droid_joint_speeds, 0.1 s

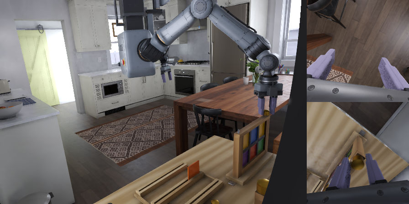R joints -39 138 -28 84 -12 41 -127, 404 -665 214, 0 0 -100, 94 -33 0, 35. L joints -15 105 6 131 -65 5 -97, 347 388 219, 10 -9 -99, -79 -61 -2, 94. Torso joints 599. Base. Camera -281 -1336 520, 26 93 -26, 95 -29 -8

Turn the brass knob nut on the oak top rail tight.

[0.00, 0.00, 0.00, 0.00, 0.00, 0.00, 0.00, 0.88, 0.00, 0.00, 0.00, 0.00, 0.00, 0.00, 0.00, 0.00, 0.000, 0.000, 0.000, 0.00]
